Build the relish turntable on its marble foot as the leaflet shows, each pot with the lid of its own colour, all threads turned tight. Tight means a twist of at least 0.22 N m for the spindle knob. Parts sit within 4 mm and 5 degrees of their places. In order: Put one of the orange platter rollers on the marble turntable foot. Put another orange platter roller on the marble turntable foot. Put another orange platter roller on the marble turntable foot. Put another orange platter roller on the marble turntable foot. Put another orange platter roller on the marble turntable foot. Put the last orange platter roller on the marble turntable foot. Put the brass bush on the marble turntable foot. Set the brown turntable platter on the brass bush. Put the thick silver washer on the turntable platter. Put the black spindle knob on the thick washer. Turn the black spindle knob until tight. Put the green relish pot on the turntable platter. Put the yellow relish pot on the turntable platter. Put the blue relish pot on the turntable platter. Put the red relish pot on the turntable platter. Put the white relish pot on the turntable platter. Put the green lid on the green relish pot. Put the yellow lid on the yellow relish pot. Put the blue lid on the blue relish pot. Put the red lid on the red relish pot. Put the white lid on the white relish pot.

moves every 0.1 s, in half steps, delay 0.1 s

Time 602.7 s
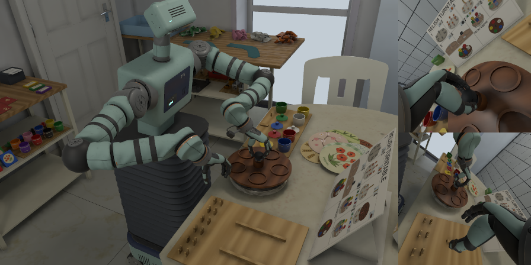C532 R502676457500600500586500550052t513507605i520572605m505572605e411632438 L544695511500600500404500527028t513482605i520442605m506441606e558651582

L496498505499596502500t500485497i499505499m500505498e519520579
L496498505499604502500t501475493i499510497m499510496
L498498503500606500500t501474491i499513496m499512495
L500498503500604500500t501474491i499514496m500514495
L500498503499604502500t501475491i498514496
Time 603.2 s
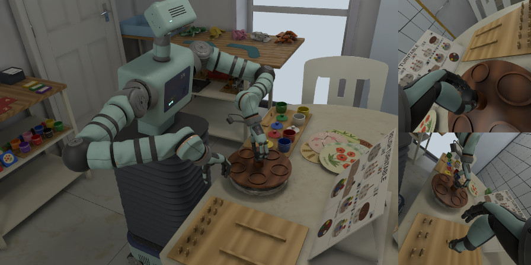C532 R502676458500600500586500550052t513507605i520572605m505572605e411632438 L544696512500600501464499593024t514479604i520442605m505442605e563655601

L500498503499604502500m500514495
L500498503499604502500
L500498503500604503500
L500498503500604503500
L500498503500604503500
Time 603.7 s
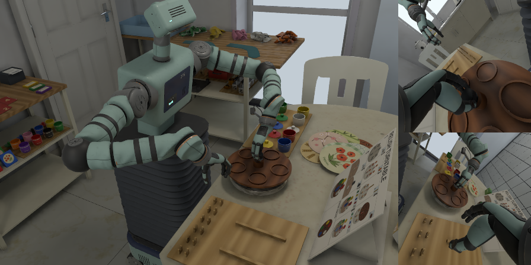C532 R502676458500600500586500550052t513507605i520572605m505572605e411632438 L544696512501600501558499582024t514479604i520443605m505442605e564651603

L500496503502604501500
L500496503500604500500
L499496502500604500500
L499496502502606501500
L499496502503602500500
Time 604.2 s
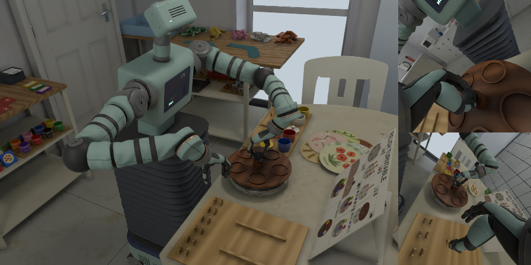C532 R502676458500600500586500550052t513507605i520572605m505572605e411632438 L544696512500600500600500496024t514479604i520443605m505442605e559649582

L499496502501588498500
L500496503501568498500
L499496504501538498500
Lt500478493i498512497m500513496
Lt499483495i499509498m500510497
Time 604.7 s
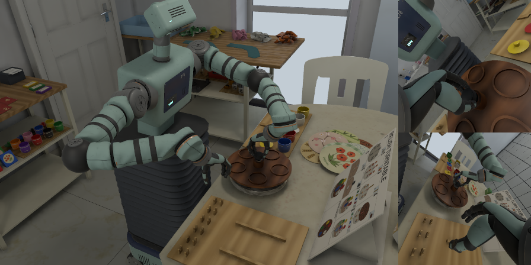C532 R502676457500600500586500550052t513507605i520572605m505572605e411632438 L545696512500600500580500440024t514479604i520443605m505442605e551644566

hold
hold
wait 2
L499496504
hold
hold
